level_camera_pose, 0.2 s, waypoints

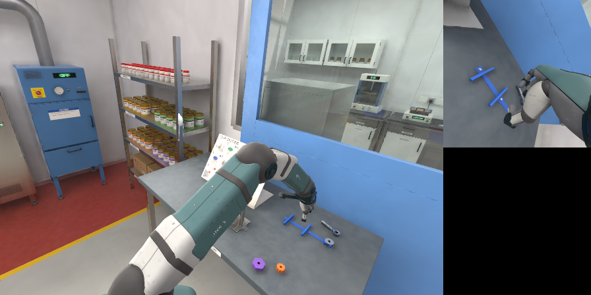R 399 624 719, 16 98 -10, 56 0 83, 29, tips 16 16 107, 16 77 107, 6 43 74. Base. Camera 729, 2 40 92, 100 -5 0
R600656430516598490556500583029t500500500i500500500m500500500 B500500500

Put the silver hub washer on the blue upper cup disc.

R625675416520597485561500580030t500500499m500500501
